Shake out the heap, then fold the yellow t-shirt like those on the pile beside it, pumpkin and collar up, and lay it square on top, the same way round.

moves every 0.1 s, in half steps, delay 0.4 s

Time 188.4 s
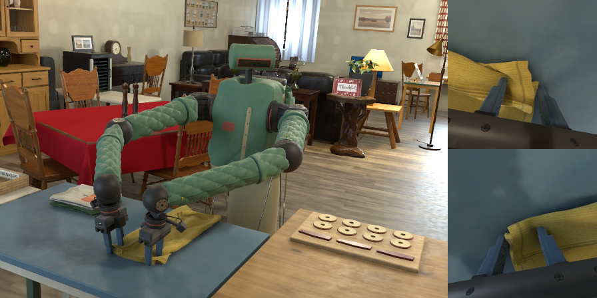C515 R422684613511599504544491590038e398611736 L456684597496599511456508410038e563606660

R503498509 L505498511
R505498511500500500490 L506498509500500500490
R505498511 L504498508
R505498511 L504500508500500500495
R503498509 L503500509
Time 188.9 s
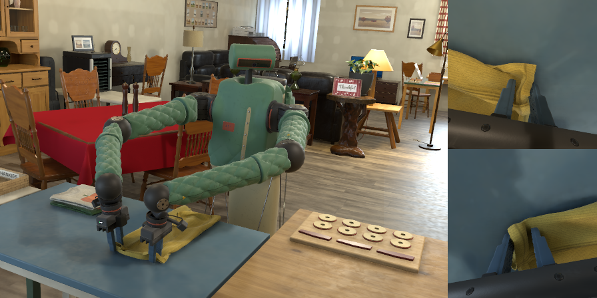C515 R422684615511599504544491590028e396610738 L457684599496599512456509411021e565605660

R502498508500500500491 L503500509
R503498509500500500491 L503500509
R503498509500500500495 L503500509
R502498508500500500495
R499500504
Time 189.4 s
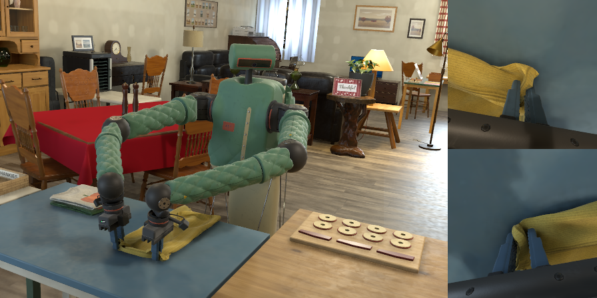C515 R423684616511599504544491590010e395610739 L458684601496599512456509411008e567605660

L502500504
hold
hold
hold
hold
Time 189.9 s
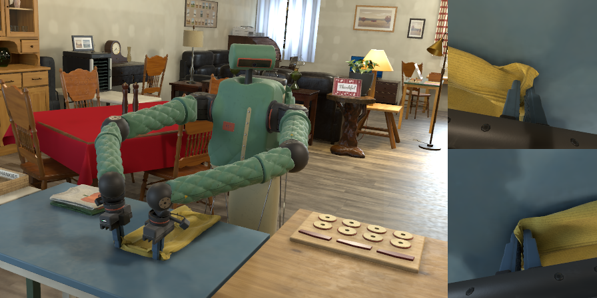C515 R424684617511599504543491590006e394610739 L458684602496599512456509411008e568605659

R499498504 L501498503499500502500
R499494504 L501494503
R499490504497500501500 L502490504497500501500
R499486504497500501490 L502484504
R501480506497500501500 L502478504497500501500
R503474507497500501500 L501472506
R503470507496500502500 L503470507497500501500e484494502
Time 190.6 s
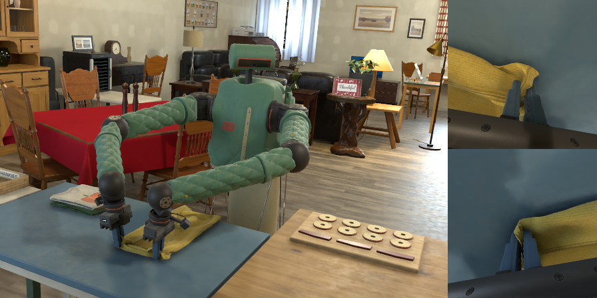C515 R424683617511599504543492590006e393610740 L458684602496599511456508411008e569605659

R502466508496500502500 L503468509496500502500
R502464511495500504500 L505464511493500503500
R506458516491500503500 L506456516491500506500
R510450521488500504500e483480511 L508448520488500507500
R513442528487500506500 L514442529487500506500e530476498
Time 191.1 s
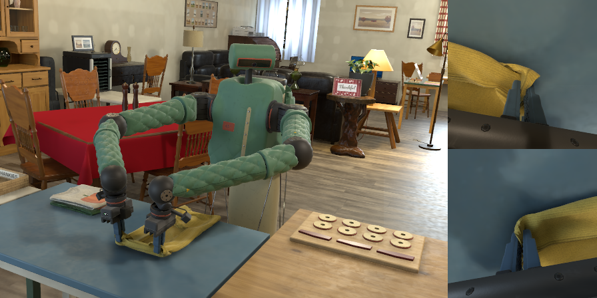C515 R424678618510600501543495590005e391606742 L459678603495599509456505410008e572601659

R517438536488500507500e478476519 L517440536487500506500e533466501
R519432539487500506500e476480522 L519432539487500506500
R521446545487500506500e476488525 L522446543488500507500
R522446543487500506500 L520444542488500507500
R522454546488500507500 L522454546487500506500e538486504
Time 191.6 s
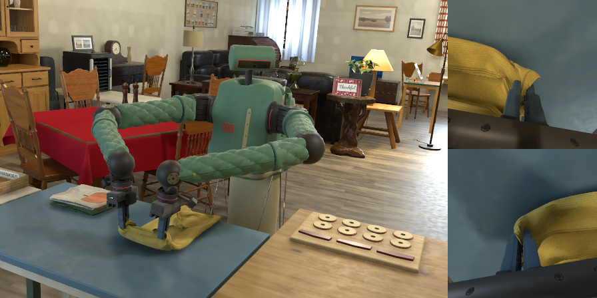C515 R427665624505599491543506590005e382597749 L461665608489599498456494410008e584592658

R524450550487500506500 L524448550486500507500e538474504
R525454555486500507500 L527454557487500506500e542478506
R528460562486500507500 L529460560487500506500e543488507
R529462560486500507500 L529462560487500506500e540488508
R529470560487500506500 L531472562486500507500e540494508
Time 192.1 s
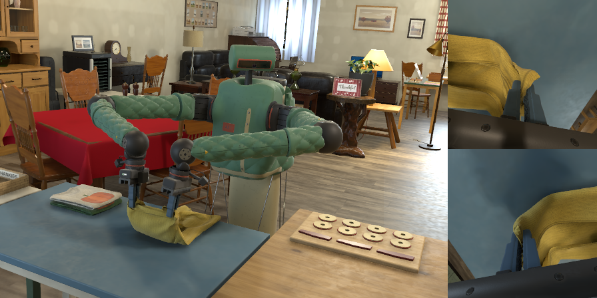C515 R433652635500598479543519588005e374589759 L467652619484598486457480412008e598584660

R529480558487500506500 L528478559488500507500e536496507
R518488538 L518490538492500504500
hold
R499500502500500500500
hold
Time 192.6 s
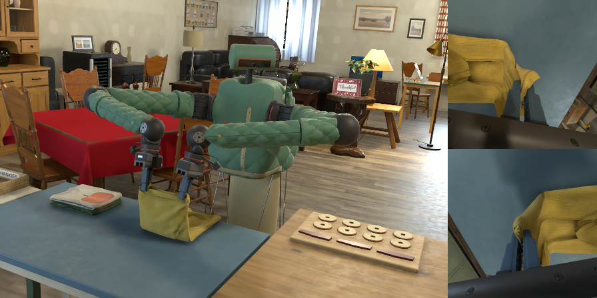C515 R441644650494594467541533585005e367583768 L475644634478594474459467415007e612579662

hold
hold
hold
R499496504 L499494504
R498496503
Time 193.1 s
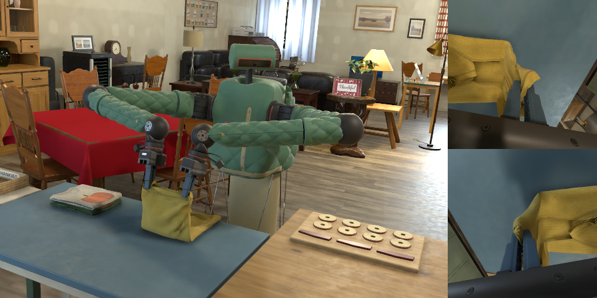C515 R441644651493594466541534585005e366583769 L476644636477594473459466416007e614579663

hold
hold
hold
R501496503
R503496507497500501500 L503496507
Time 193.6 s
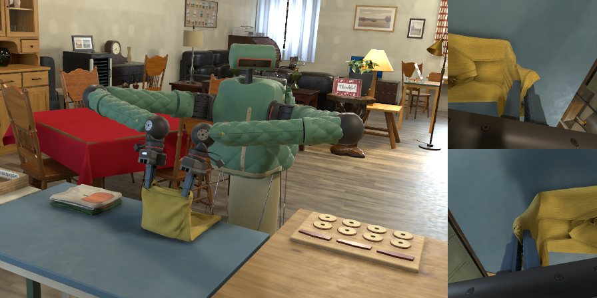C515 R441644652493594466541534585005e366583769 L476644636477594473459466416007e614579663

R513500528493500503500 L513500528493500503500
R523504549488500507500 L524504550489500505500
R532510564486500507500 L532508564486500507500
R533514565486500507500 L532512564486500507500e527512506
R530522566486500507500 L530522566486500507500e523514506
R527524561486500507500 L528524562487500506500
R527526557487500506500 L527528557487500506500
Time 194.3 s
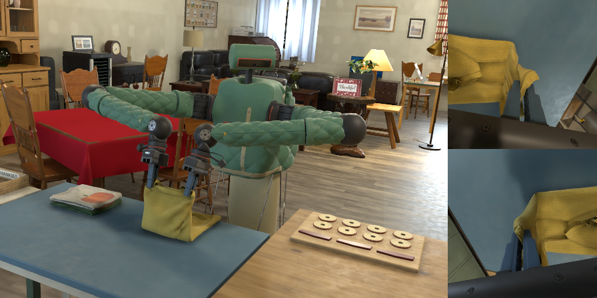C515 R444644658490591461540540583005e364583773 L479645642475592469460461417007e620580664

R525528553487500506500 L525526553487500506500
R523530549487500506500 L524530550487500506500
R523534549488500507500 L521534548487500506500
R522538546488500507500e502530494 L522540546488500507500
R520542542488500507500e501532496 L520540542489500505500e504530498
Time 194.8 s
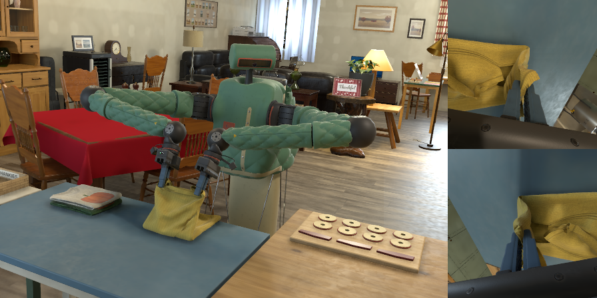C515 R452651673485585449538552577005e361587777 L487651657470585457463448423007e627584666

R519542539487500506500e503532492 L519540539489500505500
R517538536487500506500 L516538537487500506500
R513536531489500505500 L515538532489500505500
R511532527492500504500 L512532525492500504500
R511528524493500503500 L511528524493500503500
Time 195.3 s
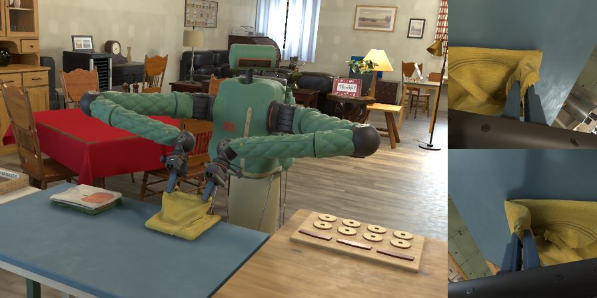C515 R458661684481578441534562571005e361594776 L492661669465578449466438429007e630591666

R512528522493500503500 L511528524494500501500
R508526520 L508524520494500501500
R508524520496500502500 L508524517496500502500
R507520514496500502500 L506520513496500502500
R506516509493500503500 L505516511496500502500
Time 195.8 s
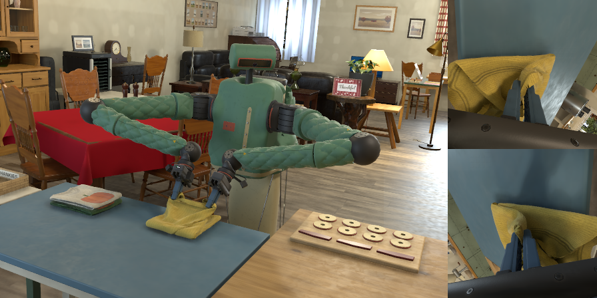C515 R461670691478573435532569565005e361601775 L496670675462572442468431435007e631599666

R503510507 L503510507496500502500
R501506506 L502506504e493506500
Le494498498
Re502494497
hold
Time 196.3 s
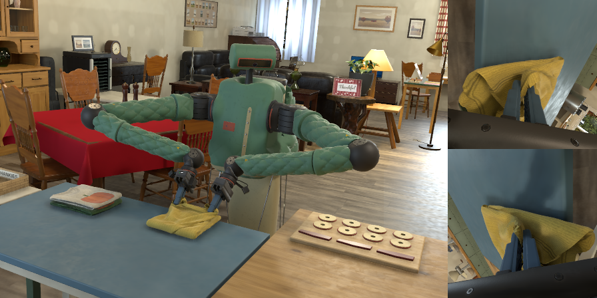C515 R463676694477569432530572563005e362606773 L498676679461570440469429437007e631604666

R499496502
hold
hold
R497498501 L499498502
R497500501 L497498501
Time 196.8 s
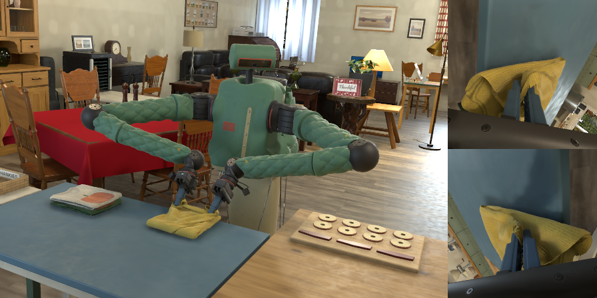C515 R464676694477569432530572563005e363605773 L498676679461569440470428437007e631604666

hold
L499498502
hold
hold
R501496506 L501496506
R503496507 L502496508
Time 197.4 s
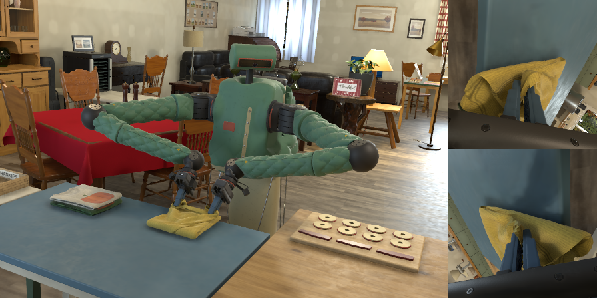C515 R463677694477569432530572563005e363606773 L498677678461569440470428437007e631604666

R505498511 L504498512
R507498514 L507498514
R508498517 L508498517
R508500517 L509500518
R508504517500500500500 L508504517501500498500
R508506517503500499500 L509508516
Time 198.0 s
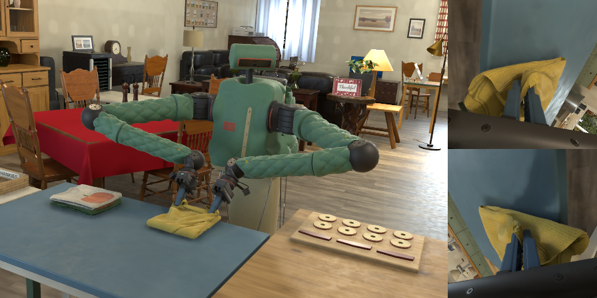C515 R464677696477569432530572563005e363606773 L499677680461569440470428437007e631604666

R506506513 L506506513501500498500
R503504509 L503504509
L501500506
hold
hold
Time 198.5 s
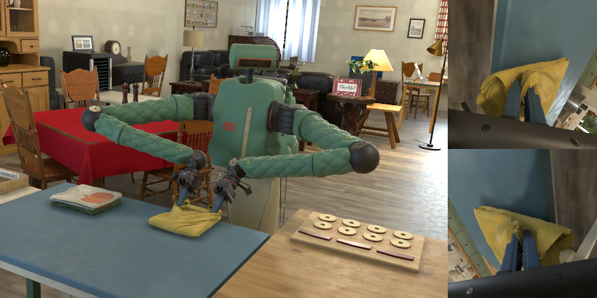C515 R466678699477570433531571564005e363608772 L501678684461570440469429437007e632606667

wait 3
R501498503
R501500503
Re500498500 Le494494498
Re500494500 Le494492498
Re502492501 L498498503e494490498
Re502494501 Le494492498
Re502490501 Le492488497
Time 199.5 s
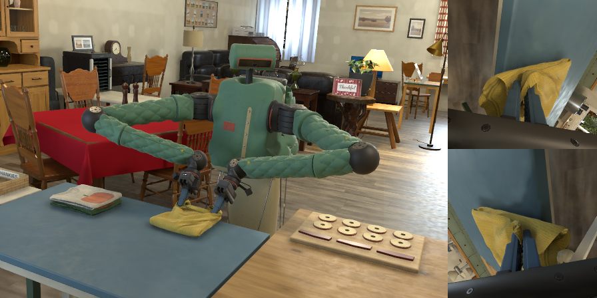C515 R467679700477570433531571564005e364608772 L501679684461570440469429437007e632606666

Re502490501 L501502503e493488500
R499498502e503486499 Le493486500
Re504484501 Le493482500
Re504486501 Le491484499
Re504484501 Le491482499
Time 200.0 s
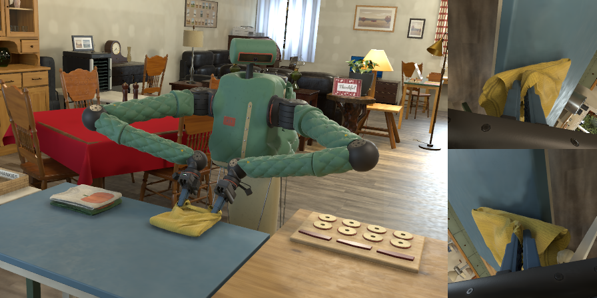C515 R467679700477570433531571564005e364606772 L501679684461570440469429437007e631603666

Re504486501 Le492484502
Re504484501 Le492482502
Re506482502 Le490480501
Re504482501 Le490480501
Re504482501 Le490482501
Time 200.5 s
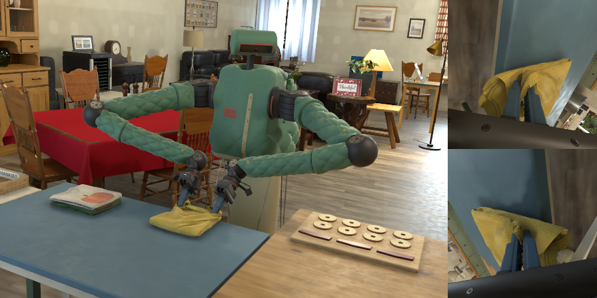C515 R467679700477570433531571564005e365601772 L501679684461570440469429437007e629598667

Re504484501 Le490484501
R501496503e504486501 L499496502e490484501
Re504488501 Le493486500
Re504490501 L501496503e493488500
Le493490500
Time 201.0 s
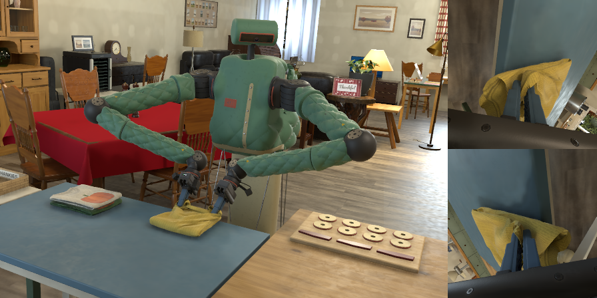C515 R466679700477570433531571564005e367597772 L501679684461570440469429437007e627593667

hold
L501496503
hold
L499494502
hold
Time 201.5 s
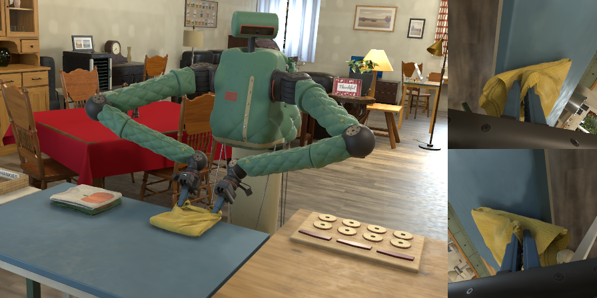C515 R467679700477570433531571564005e368594772 L501679684461570440469429437007e626591667

hold
R499496502498500499513 L499496504500500500510
R501492503494500501500 L499494504496500502500
R501488503491500503515 L501492503491500506512
R502488504487500506500 L501490503488500507500
R501490503486500507500 L502490504487500506500
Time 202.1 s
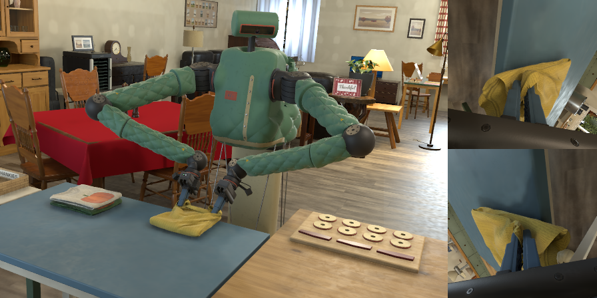C515 R467679700477570433531571564005e368594772 L501679684461570440469429437007e626590667

R501492506486500507500e509508494 L499490504487500506500
R501494506487500506500e509506494 L501494506486498507500
R503496509488500504500 L502496508487498506500
R504498515489500505500 L504498515489500505500
R509498523491500506500 L509496523491500503500
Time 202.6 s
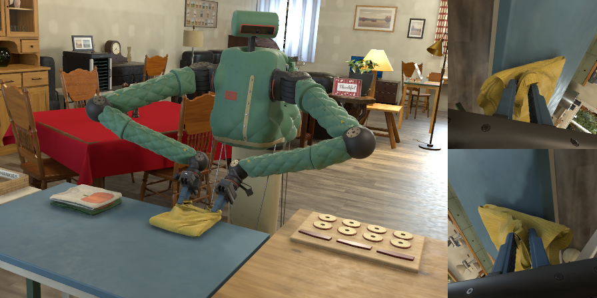C515 R467677700474563427528578557020e369596771 L501677684458563435472423443019e627593669

R512498529491500506500 L513498531491500503500
R516500534491500503500 L516500534489500505500e497520505
R517502540491500503500 L517500540491500506500e497520505
R518500541 L517500543
R518500541497500501510e512518496 L517500543497500501510
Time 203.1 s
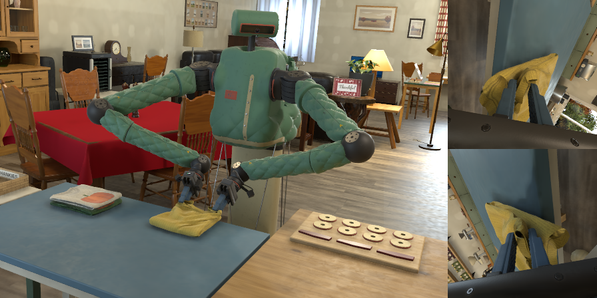C515 R468677703471554421524584549020e371600771 L503677688456555429476417450019e627598670

R518500541e511514495 L517498540
R516498537500500500530e508514498 L517500540500500500531
R514498533e507514500 L514500533
R509500526 L511500524
R506502516 L504500515
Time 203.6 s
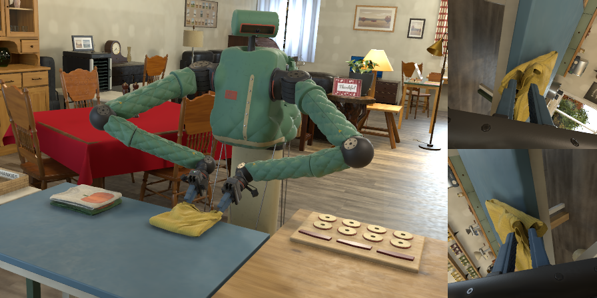C515 R473678713471550418522587545020e373606770 L507678697454550426479413455019e628604672

hold
hold
hold
R496500502497498501504 L502500501497502501503
R493504503494496501513 L503502499496504502512
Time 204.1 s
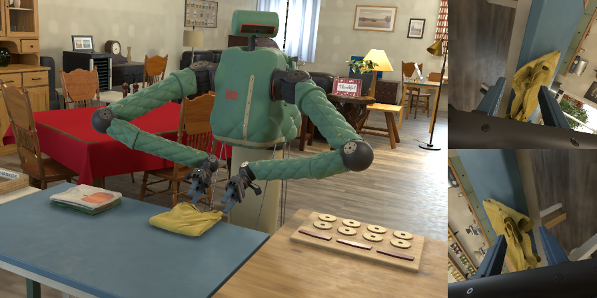C515 R476678719470550419522586545050e375609770 L510678703454550427479414454050e628606673

R488510504490494501500e484512531 L501508496493508507500
R484512502486490500510e476524551 L498512492491510511510e527506513
R482514498483488501500e473520552 L499516487488512511500e532508517
R486512493482486502509e477514545 L497512483488514511509e530504513
R487508487482488502500e482510534 L491508482487514513500e528508516
R488506482482490502507e487514534 L488506478487510513508e529520522
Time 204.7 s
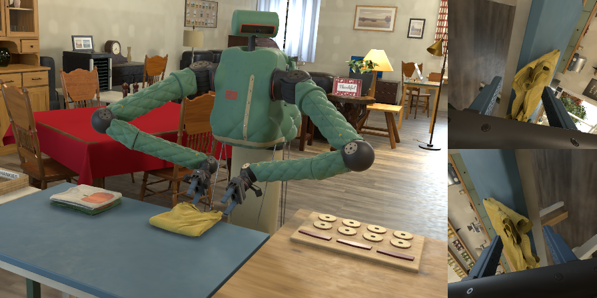C515 R475680719473546415521589542072e372611776 L510680702450546427480411458072e631607674

R486502474481494507500e494512520 L483502474483506511500e513522516
R486500467482496509500e502506501 L479500469482504509500e495514504
R487498462487498506500e505496489 L477498466486502507500e483506493
R487496462493500503500e501490488 L478496468e482496491
R490492472e501490491 L482492476
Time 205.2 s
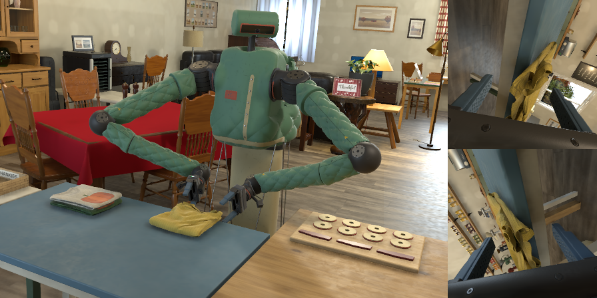C515 R471683715481532407515594529089e368615784 L509683697439532428486406470089e638610679

R492492483e499490494 L487492487
Re499494497 L494494494
R500496500
hold
R499498502
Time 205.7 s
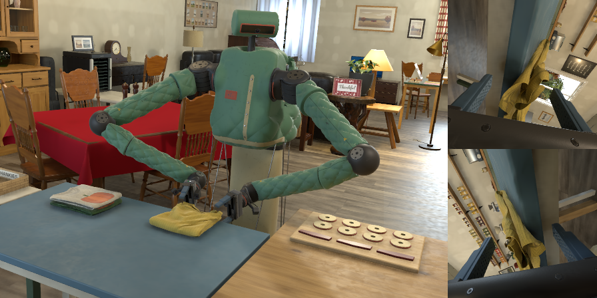C515 R468682706480524405511597522089e369614782 L504683689437524426489403478089e636610677

hold
hold
R502496504498500499496 L499496504500500500496
R501494506 L501494506
R503492507500500500491 L501492506500500500489
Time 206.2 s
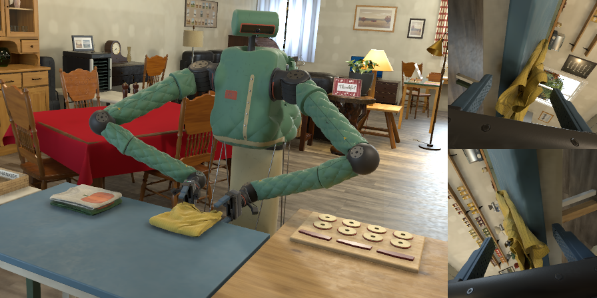C515 R468682706480524405511597522089e369614782 L503682688437524426489403478089e636610677

R501488506 L501488506
R501486506500500500491 L500484507498500499491
R501482506 L500480507
R501478506500500500494 L501478506500500500494
R499476504e496484495 L501476503
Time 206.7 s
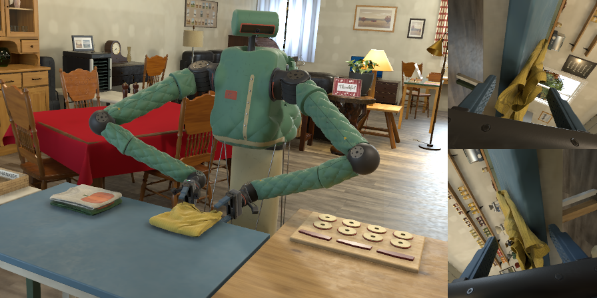C515 R468681706480524405511597522079e369614782 L503682689437524426489403477078e636610677

R499478502 L501478503500500500497
R500482500 L499482502
R498484499500500500497 L499486502
R497488501 L497488501
R499492502 L497490501
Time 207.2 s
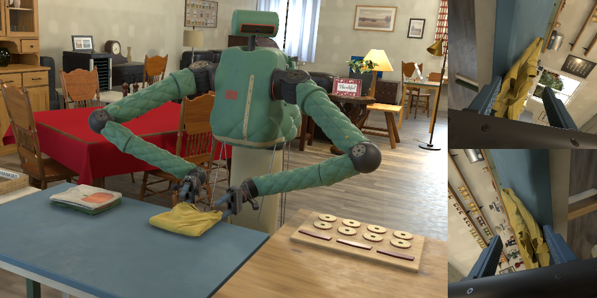C515 R468677707480524405511597522064e368611782 L504677689437524426489403478060e638608677

hold
R499496502
R499496502
hold
hold
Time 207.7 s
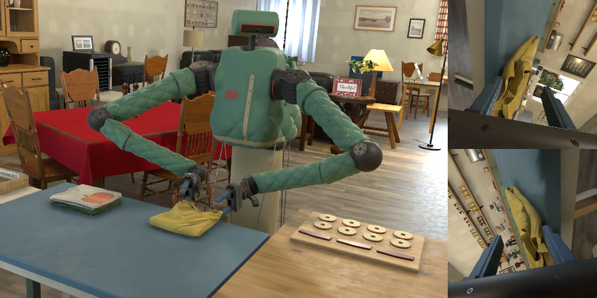C515 R468674706480524405511597522061e367610782 L503674689437524426489403478060e638607677

R500498500 L500498500
R499498497 L497498498
R497498491497500501500 L493498493499500502500
R494498487 L488498489e484496492
R494498484 L487498487497500501500e482496491
R495498482497500501500 L486496486497500501500e481498492
R496498481 L486498486497500501500
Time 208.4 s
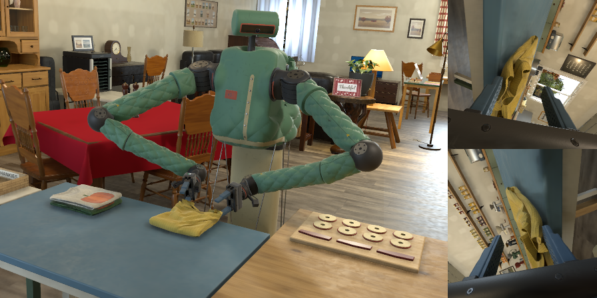C515 R468674705480523405511597521061e367610782 L503674688437524426490403478060e638607677

R495498482e503490488 L484496487497500501500
R495498482499500502500 L486498488497500501500
R496498485 L488498489
R498498489497500501500 L493498493
R499496494 L495496497499500502500
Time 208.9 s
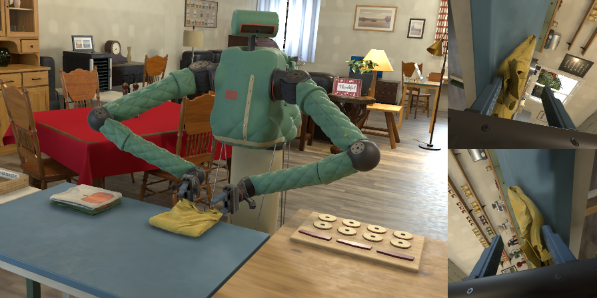C515 R467674700480522404510597520061e368609781 L499675684437522426490403480060e635606675

hold
L499498502
hold
hold
R499498502
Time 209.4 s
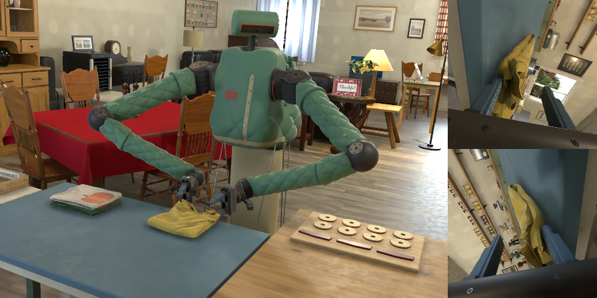C515 R466674697480520404510598519061e368608779 L498675682437520425491402481060e634607675

hold
R498498499509500497500 L498498499508500496500
R496500495523500491497 L496500495522500488497e496470488
R493500493532500485500 L494500491532500485500
R494504491534500482500e486460500 L494502491534500482494
R494506494534500482500e489456495 L494504494534500482500
R496504495533500483487 L493504496533500483489
R497506501525500488500 L497506501524500489500
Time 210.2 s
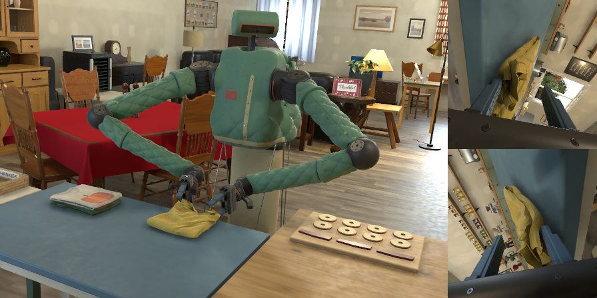C515 R465675696482534408515594531058e366605780 L497675681438534429485406468057e634602673

R501506506512498496488 L501506506512500496488
R504508508503498499500 L503510509
R506508509500500500490 L503510509500500500488
R503510509500500500490 L503510509
R503510509500500500490 L503508509498500499492
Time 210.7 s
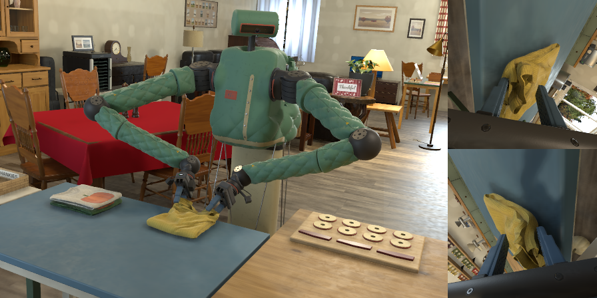C515 R465677695487556418525582551033e364597780 L496677679443556439475418448031e634594671

R503510509 L502508508e492500494
R503506509 L502506508
R501502506500500500497 L501502506500500500500
R499500504
hold
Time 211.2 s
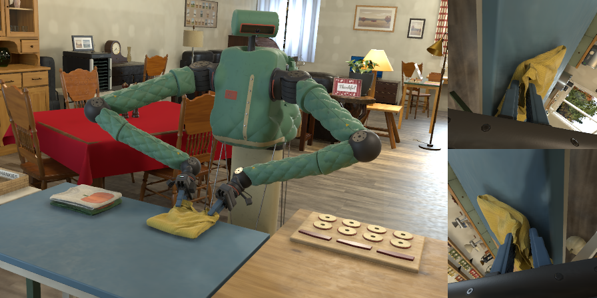C515 R466680697487556418525582552013e364600780 L497680681444556439475418448012e633596672

R499498502500500500495 L499498502500500500494
R499498502500500500495 L499498502500500500494
L499498502500500500494
hold
hold
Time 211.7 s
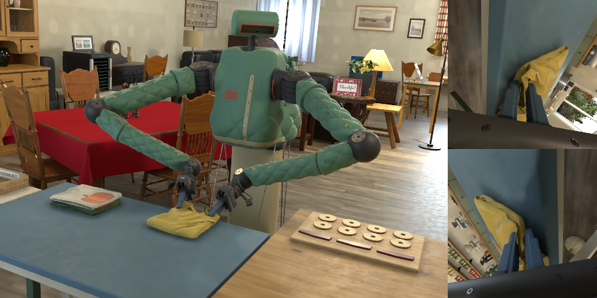C515 R466681697487556418525582552007e364600781 L498681682444556439475418448012e633596671

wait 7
R501494503 L501494503501500498500
R501492503501500498500 L501492503
R499486502504500498500 L499486502504500498500
R498480499505500496500e496478495 L497480501507500497500
R498470496507500497500e496470492 L497472498508500496500
R496468495508500496500e494466494 L496468495508502496500
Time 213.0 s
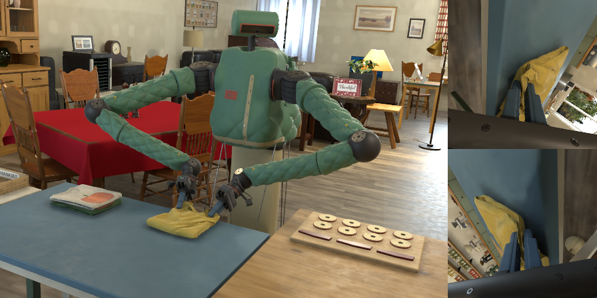C515 R466680697487556418526581552007e364600781 L498680682444556439475419448008e633596671

R494462494509500497500 L494462491508502496500
R494460491511500495500 L494460491509500497500
R494458491512500493500 L492458490512500493500
R492456487513500494500 L493456488514500493500
R489454483517500492500e493442493 L491452484517500492500e489442488
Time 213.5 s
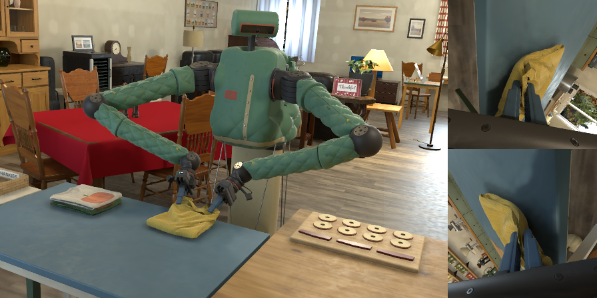C515 R465674696489561422528577557007e363593780 L497674680445562443472423443008e634589670

R488450478518500491500e493434493 L490448479518500491500e486432486
R486444474519500489500e493430496 L486444474519500489500e479426484
R484442473521500490500 L484444470521500490500e479428488
R484440470521500490500 L482440469521500490500
R484442470521500490500 L484440470521500490500
